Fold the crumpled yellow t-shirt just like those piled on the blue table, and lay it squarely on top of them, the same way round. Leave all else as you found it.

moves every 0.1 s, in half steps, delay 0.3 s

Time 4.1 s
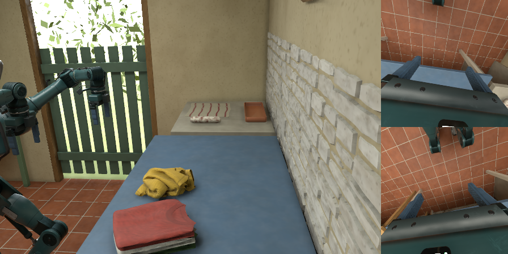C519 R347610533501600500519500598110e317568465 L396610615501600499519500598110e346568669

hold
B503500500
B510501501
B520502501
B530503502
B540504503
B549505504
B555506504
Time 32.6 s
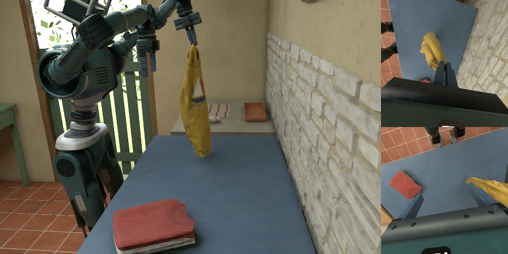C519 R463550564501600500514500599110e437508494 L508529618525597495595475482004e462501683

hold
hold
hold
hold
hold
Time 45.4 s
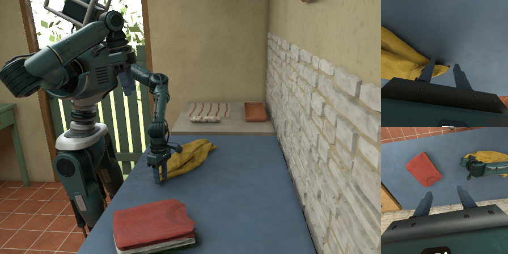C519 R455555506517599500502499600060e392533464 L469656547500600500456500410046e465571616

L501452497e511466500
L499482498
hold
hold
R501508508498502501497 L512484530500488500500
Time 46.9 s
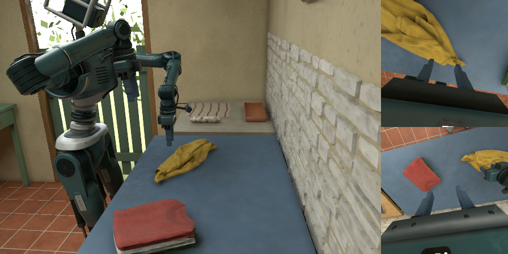C519 R456562514513599499510500599054e397532465 L480624574500600499494499400051e481550644

R502520521501506502500 L529460575501470502500
R504520520500506504500 L528462573501470502500e489470572
R505522522500508504500 L531462574502468499500
R507530536502510504500 L534470575502468499500
R507540553502512504500 L540480579503468501500
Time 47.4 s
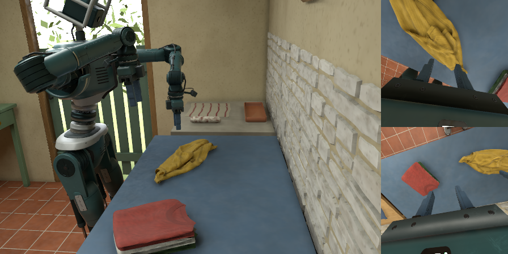C519 R457568519510599498516500599051e401532466 L487614594500600499522499402051e481543665

R510546561502514504500 L544486579501468502500
R511548563502514504500e559490523 L545486581500466500500
R511548563502514504500 L544484579500466500500
R510544561501514502500 L543484577502468499500e474488548
R510546561502514504500 L543486577502468499500e475488543
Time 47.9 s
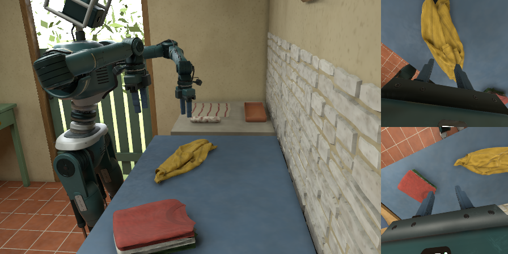C519 R459578531506600498527500596051e412531469 L497607614500600500550500413051e476539683

R510546561502514504500 L544486579500468500500
R511546563503514503500 L542486580500468500500
R511546563503514503500 L542486580502468499500
R510546561502514504500 L544484579502466499500
R511544556501514502500 L542486574500470500500
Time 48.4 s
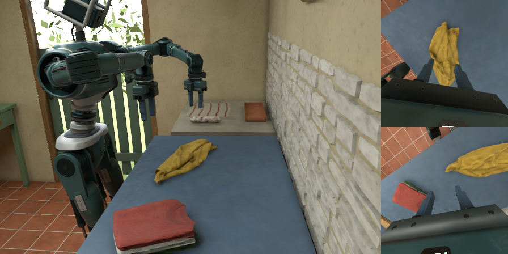C519 R462590547502600499539500592051e430530478 L509603635500600499574500432051e469537696

R507528536 L526490546500482500500
L509496516
L500498500502498499500
hold
hold
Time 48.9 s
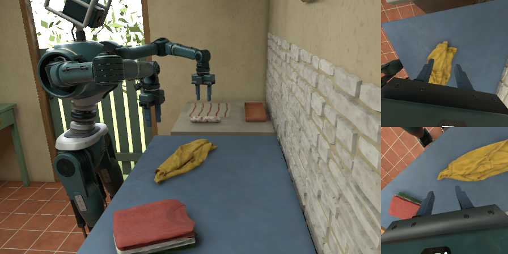C519 R464600560500600500549500587051e444534489 L518600652500600499587500451051e464537703

R511512515500486500500 L500512500
R519522529500472500500e528506530 L501524502e501504497
R524528536501464502500e533508538 L503530503e502504495
R525528535500464500500 L503528503
R524528536500466500500 L501528502500498500500
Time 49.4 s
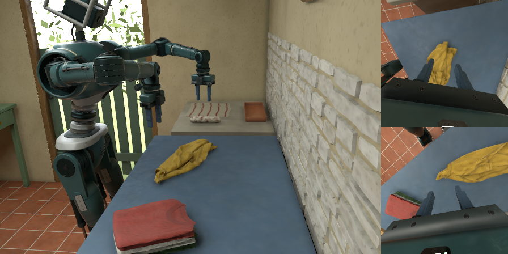C519 R465601561500600500545500589051e444535489 L518600652500600500588500452051e464537703

R522528536500466500500 L501528502500498500497
R524528536502464499500 L503528503
R523528534502464499500 L503528503
R523528534500466500500 L502528504500498500497
R524528536500466500500 L502528504
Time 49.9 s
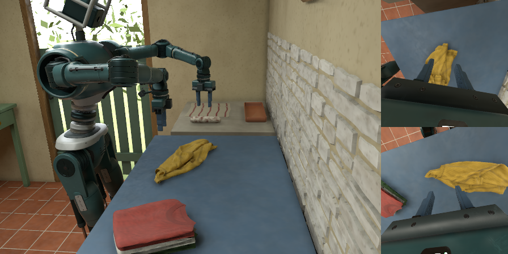C519 R472609572500600500512500599051e453538500 L519609652500600500588500453051e464540703

R525528535502466499500 L502530504
R523528534502466499503 L502528504
R523528534500466500500 L503526503
R524528536499466498500 L502528504500498500500
R524528536499466498500 L502528504
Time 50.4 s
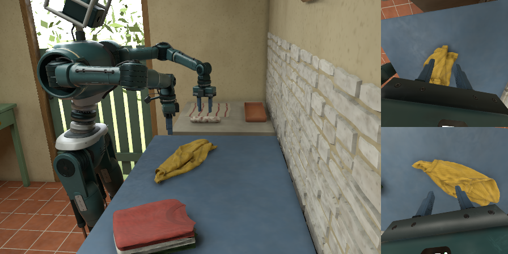C519 R478616581499600500479500598051e458543509 L519616653500600500589500453048e465543702

R524528536502464499500 L502528504
R524528536502464499500 L503528503
R524528536500466500500 L503528503500498500500e504508494
R523526534500466500500 L503528501e504506494
R523526534500466500500 L501526502e504506494
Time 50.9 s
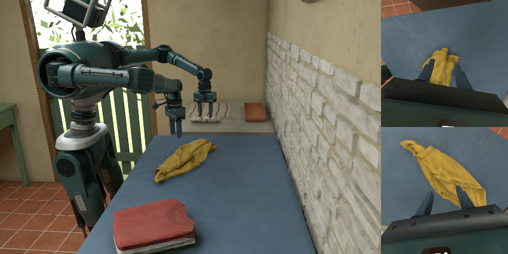C519 R484624590500600500449500586054e462548520 L520624654500600500589500454048e466546701

R525528533502466499500 L502526504
R524528536502464499500 L504528505500498500497
R524528536500464500500 L502530504
R523526534499468498500 L503528503
R516518524501478497500 L501528502
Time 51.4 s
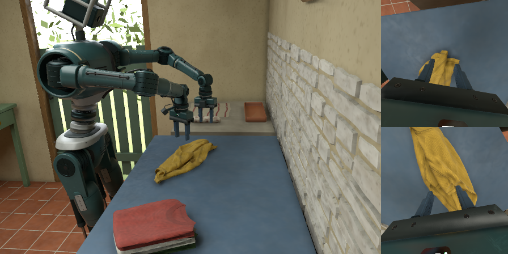C519 R491631599499600500425499566054e464553532 L521631655500600500589500455046e467548700

R506508510502490499500 L501524502
L501514502
hold
hold
hold
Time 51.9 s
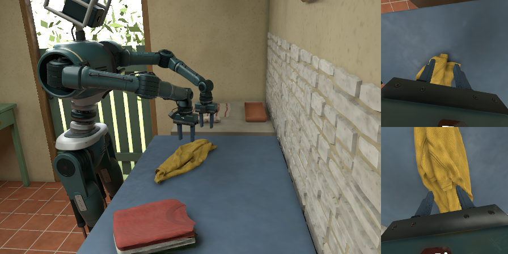C519 R495636605500600500413500549054e463558541 L521638656500600500590500456045e467552698

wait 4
R505520507500506500500 L500524494
R510540513497514499497 L499548487500498500497
R510550520498518501500 L500562485
R512548519500516500500 L500560485
R506548510502510499500 L498552490e510524476
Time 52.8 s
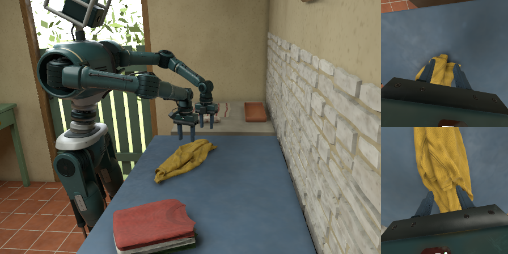C519 R495637606500600501414500551054e463559542 L521640656500600500590500456045e468553697

R502546504 L498546496
R500544500499500498500 L499544498
R500542500 L499542498
R500526500 L500526500
R500510500
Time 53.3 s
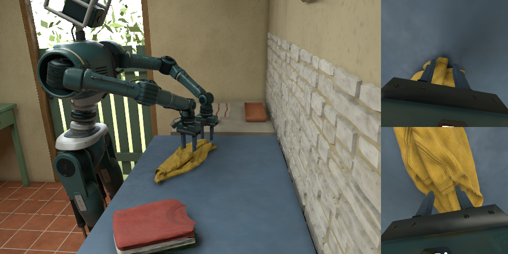C519 R497650609500600500420500560051e461567550 L521655653500600500590500456042e470561691

hold
hold
hold
hold
R500500500500500500483 L500500500500500500487
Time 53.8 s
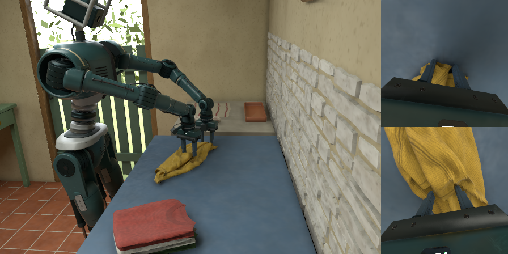C519 R497656609500600500420500560051e459570552 L521660653500600500590500456041e470564689

hold
hold
L500500500500500500496
hold
hold
R500500500500500500490 L500502500500500500490
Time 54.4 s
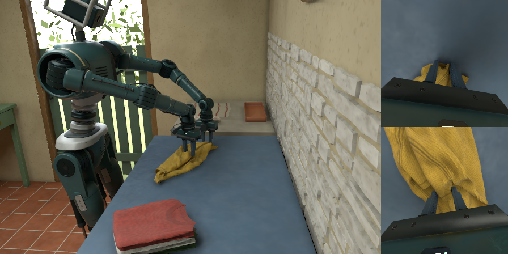C519 R497656609500600500420501560034e459570552 L521660653500600500590500456027e470564689

R500500500500500500490 L500502500500500500490
R500500500500500500490 L499500498500500500494
R500500500500500500490
hold
R500500500500500500503
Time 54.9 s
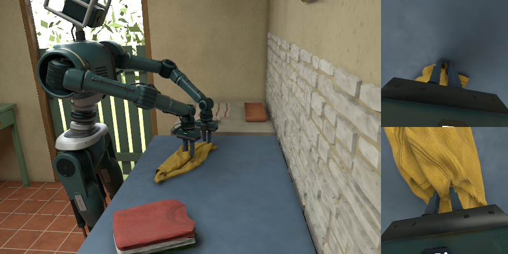C519 R497656609500600500420501560024e459570552 L521660653500600500590500456017e470565689

R500500500500500500493 L501502502500500500494
R502500499500500500491 L500502500500500500494
R502500499500500500491
R500500500 L500500500
R498500501500500500495
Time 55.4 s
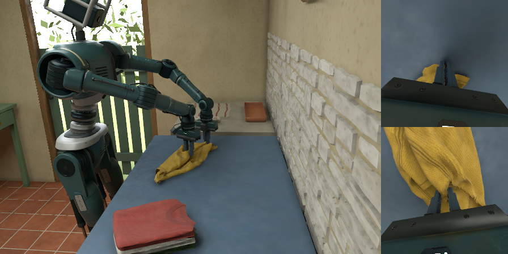C519 R497656609500600500420500560013e459570552 L521660653500600500590500457004e470564689

hold
hold
hold
hold
hold
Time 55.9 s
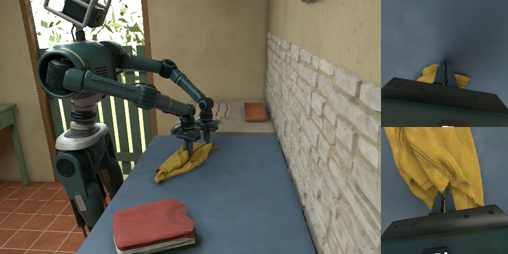C519 R497656609500600500420501560005e459570552 L521660653500600500590500456004e470564689

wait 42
R496474491500504500500 L498478501
R495450483500506500500 L494456502
R493438477500506500500 L495444504
R491438478501508502500e515454459 L493444505e495464524
R491438480501508502500 L495444504
R491438480500508500500 L495446504
R491438480500506500500 L495446504
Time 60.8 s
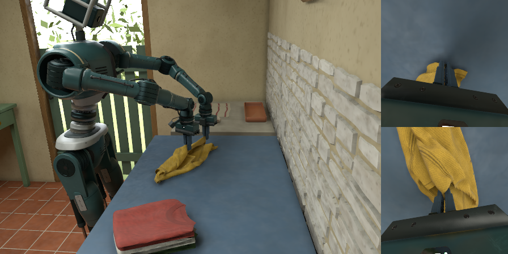C519 R496648606501600500422501562005e462565545 L520653653500600500590500456004e469560693

R491444480498506501500 L493450505
R495466487 L496468502
R498488494
L501500502
hold
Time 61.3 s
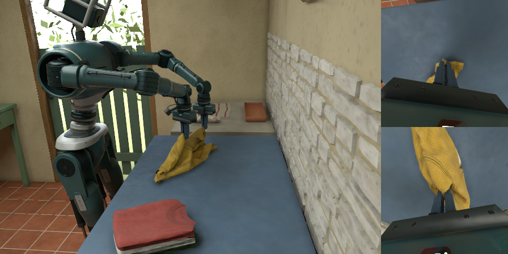C519 R494631601501600500426500567005e464554536 L518639654500600500590500456004e467552699

hold
R499496498 L500498500
R499472492 L500478496
R498446484 L499454492
R496434480 L498440490e497468508
R496434480500498500500 L498440490
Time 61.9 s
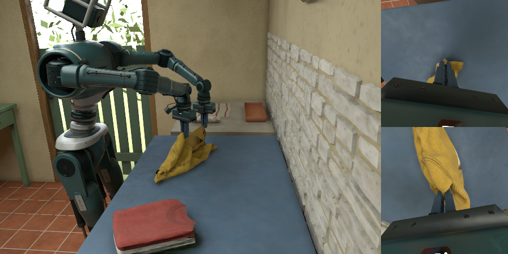C519 R494630600500600500426500568005e464552535 L518637654500600500590500456004e467552699

R496434480 L501440491
R496432480 L500440489
R495434478499500503500 L499440492
R496434480499498503500 L499442492
R498434479 L499442492
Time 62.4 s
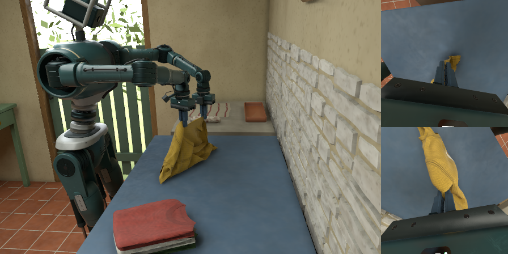C519 R493615596501600500426501567005e464543528 L518625651500600500590500456004e466545701

R497432477 L499442492e499470498
R495434478498498501500 L501440491
R495434478 L501438491501500497500
R502432480497496497500 L501438491500498496500
R506432478496494491500e486452488 L501436493499496492500
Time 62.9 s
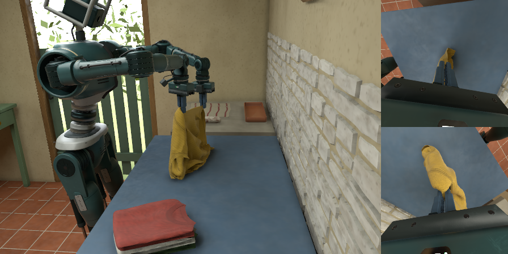C519 R492598591500600500425500566005e462534522 L517609648500600499590500456004e466539701

R507432480495492489500e486456488 L503436492499496487500
R507434480495492489500e486462488 L503436492499496487500
R509434479494494490500e485462491 L504436494499496487500
R509432479494494490500 L504436494499494487500
R509432479495492489500 L503436492499494487500
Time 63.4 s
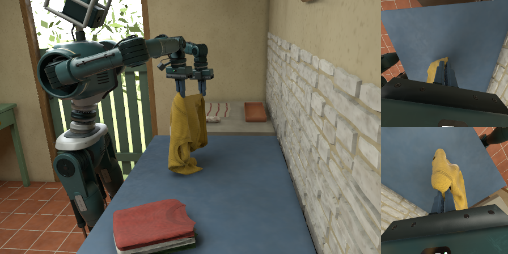C519 R492578586506600500422505562005e458524517 L517591645505600498591494458004e464533702

R508432477495492489500 L501434493499496487500
R508432477495492489500 L503434492499496487500
R509432479493494488500 L504436494500494489500
R507438482494494490500 L502444495498494490500e494474496
R506448484494494492500e497496497 L503450497499496492500
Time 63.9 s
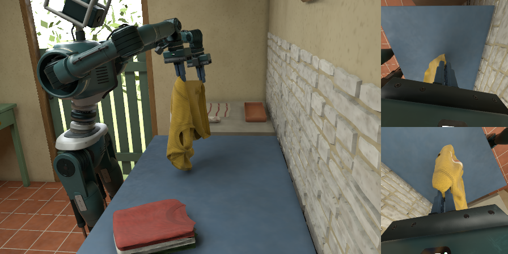C519 R494561582516599498419515556005e454515515 L517573641516599496591483462004e462527703

R506456484497496493500e518538501 L504460498501496493500
R505476487e520542502 L504478500502498495500
Re510520502 L504494505
hold
hold
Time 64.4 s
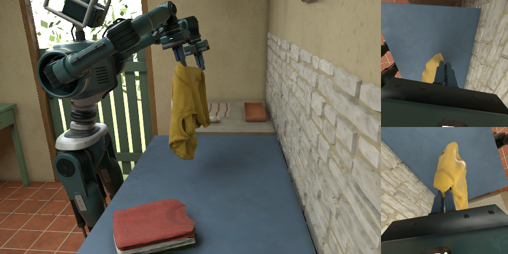C519 R496546578525597496417523551005e453514514 L517560639524597494590476465004e461521702

L502502506
hold
hold
hold
hold
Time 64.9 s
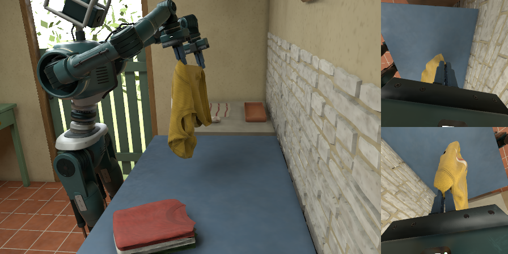C519 R496545577526597496417524551005e455517514 L517558639525597494590474465004e461520702

hold
hold
hold
hold
hold
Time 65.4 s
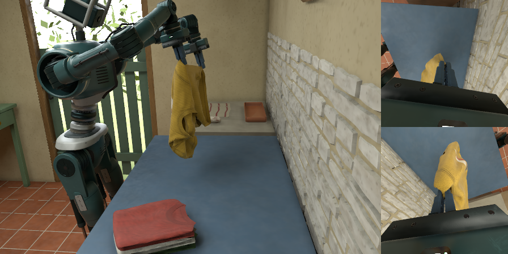C519 R496545577526597496417524551005e455517514 L517558639525597494590474465004e461520702

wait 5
R520504496501510493500e495492498 L519506505500498496500
R539508495507518486500e491486493 L536508502499496492500
R549510493508522484500e494494490 L544510501500496489500
R550510490510522483500e499504492 L546510500499496487500
R550512490510524483500 L546510502499496487500
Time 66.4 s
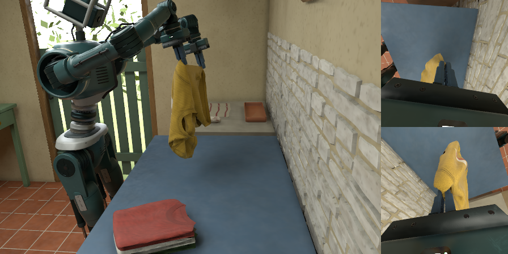C519 R497545578527596497419525553005e454516514 L518558638526596494590473465004e461521701

R553512491510524483500 L546510502497496488500
R563510489510518483500 L558510499497496488500
R574510486508514484500 L570512497497496488500
R582512483508512484500 L576512494499496487500
R584512482508512484500 L576510494499494487500e523504467
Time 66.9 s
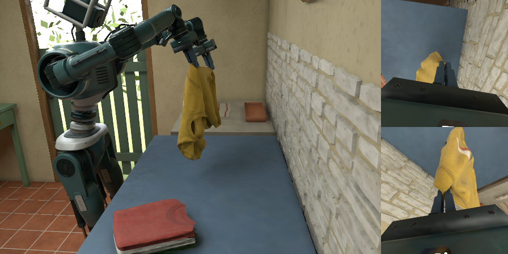C519 R510548576541591500435529570005e454517512 L529560637536593492588463469004e463522699

R582510483510512483500 L576510494497494488500e522502465
R582508483510512483500 L576510494497496488500
R582510483508512484500 L576510496499496487500
R576516484507512486500 L568514497500496489500
R537536489504508494500 L531536502500496496500
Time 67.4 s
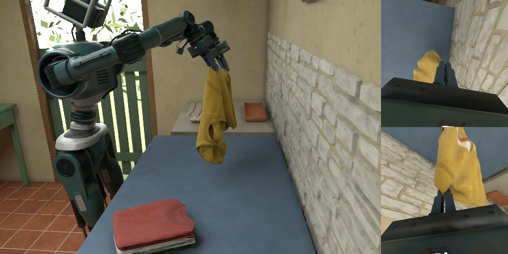C519 R528550574552586503445531577005e456522514 L546562635544589491585455473004e469524691

R492558497501504502500 L489560511501498502500
R468568501499504507500 L467572514503498507500
R461572501498502510500 L463572515504498509500e491520525
R457566501498500512500 L459566515504500509500e489514526
R450560506496500512500 L455558517502500510500e486512530
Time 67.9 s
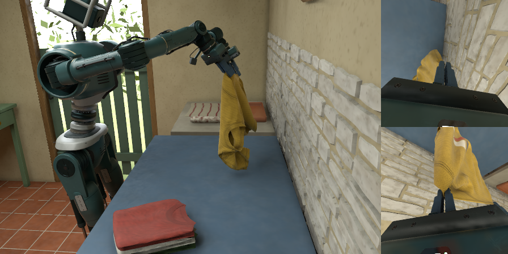C519 R542558572559581505453530583005e458527515 L558569633550586490583449475004e473529686

R447554507495498513500 L451552518503498512500
R445554508495498513500 L451552518503498512500
R446554505497498514500 L450552516505498511500
R450552506497498514500 L455548517505500511500
R468534501 L470532512
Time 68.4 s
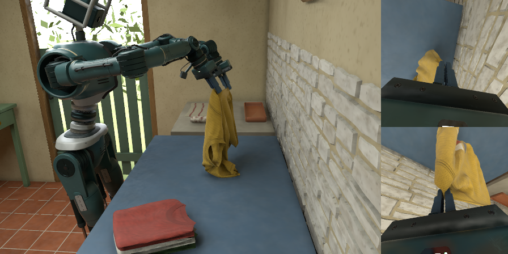C519 R529574575551586504448526581005e458533511 L547585636542590491587457475004e470533693

R488514498497500503500
hold
R500502496
hold
R490510498497502503500 L490512508502498504500
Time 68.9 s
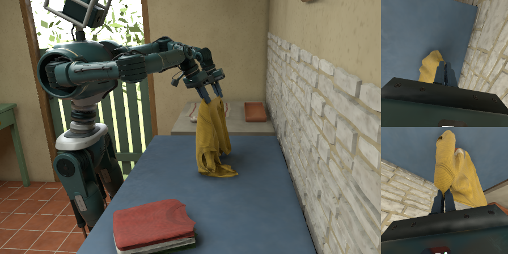C519 R520584577543590504444523579005e458536509 L538594637536593492589463474004e468536697

R470530502497500508500 L473530513503498507500
R453548507496496512500 L458546518504498509500
R445554508495496515500 L451550518504500509500
R445554508495496515500 L450550516504500509500
R445556508495496515500 L450550516503498512500e489510515
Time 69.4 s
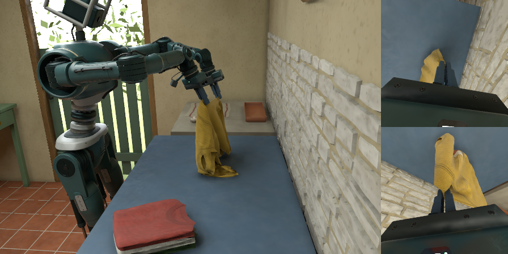C519 R517586577541591504443523579005e458537509 L536596638533594493590466474004e468537698

R445556508495496515500 L450552516503498512500e490506513
R443554509495496515500 L450550516505500511500e490512513
R443554509495496515500 L450550516505500511500e489518515
R443554509496496512500 L450550516503500512500e490518513
R443556509496494512500 L452550516502498510500e490514513
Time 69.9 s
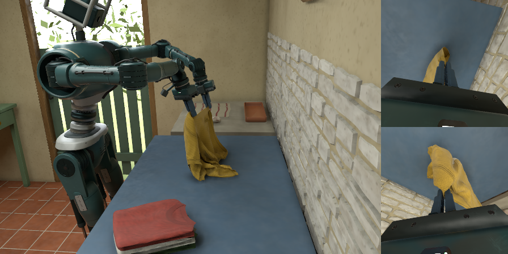C519 R503600580530595503436517575005e458543509 L523609641525597494593475474004e465540702

R443558509496494512500 L450552516504498509500
R445554508496494512500 L452550516504500509500
R441554510496494512500 L450550516504500509500
R443554509496492512500 L450550516504500509500
R441556510496492512500 L450548516502500510500
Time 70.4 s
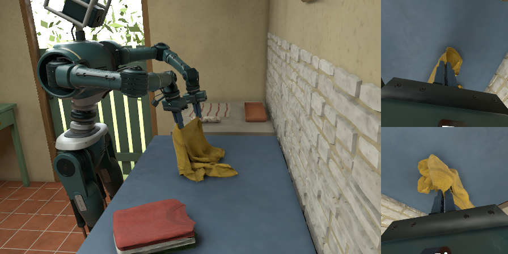C519 R489614583519598502431512572005e458549510 L510622644516599496595484473004e462544705

R441556510497494514500 L450550516502500510500
R441554510497494514500 L450550516504498509500
R443554509496492512500 L452550516504498509500
R441554510496492512500 L452548516504500509500
R441554510498494510500 L450546516504500509500e495510504
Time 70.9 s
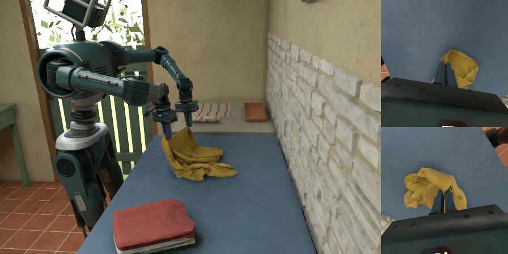C519 R474627586509600501426506567005e458557513 L497634647507600497596492473004e460549708

R438552508 L450542515
R436552507 L449538513
R436550507 L450536515
R437550509 L452536514
R438550508 L450538515
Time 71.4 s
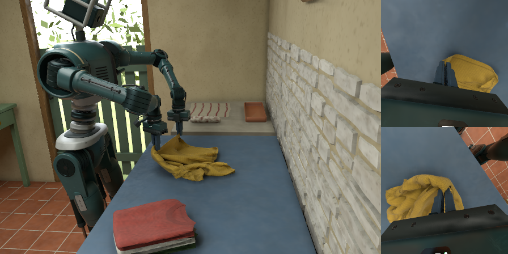C519 R460641589501600500422501563005e457566517 L484646650500600499596500473004e458553709

R448542506 L460530513
R468524502 L480516509
hold
hold
hold
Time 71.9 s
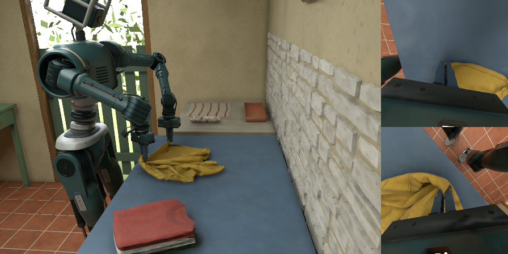C519 R445652592501600500422501563005e455575521 L472655652500600499596500473004e454558711

L500500506
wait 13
R497508497499500503512 L502508504
R497512497499500503530 L501516502
R494516496 L501520502
R498512501498500501522 L498518496
